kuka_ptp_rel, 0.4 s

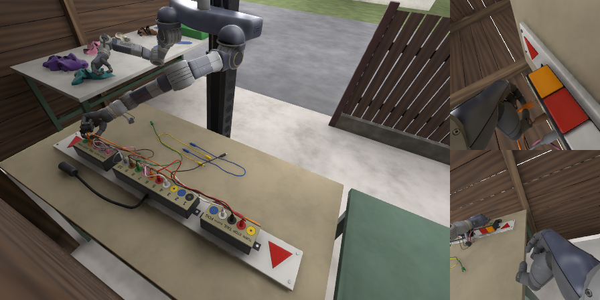R joints 98 51 -58 78 104 -89 -4, 398 -431 921, 8 82 -57, 100 -9 0, 11, tips 18 28 106, 18 65 108, 7 43 75, -10 41 66, -22 39 59. L joints -3 87 -124 61 11 -52 34, 712 -15 886, 81 51 -29, -51 86 7, 2, tips 17 -34 106, 18 -57 109, 7 -45 63, -10 -43 56, -22 -42 51. Torso joints 511. Base. Camera 866 806 1482, -58 -43 -70, -64 77 6

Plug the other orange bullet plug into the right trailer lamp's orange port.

R: PTP_REL {A1 -0.03, A2 0.06, A3 0.03, A4 -0.03, A5 0.04, A6 -0.01, A7 0.04}
R: GRIP(11.3)
L: PTP_REL {A1 0.09, A2 -1.57, A3 1.21, A4 -0.89, A5 -1.42, A6 0.02, A7 -0.72}
L: GRIP(0.0)
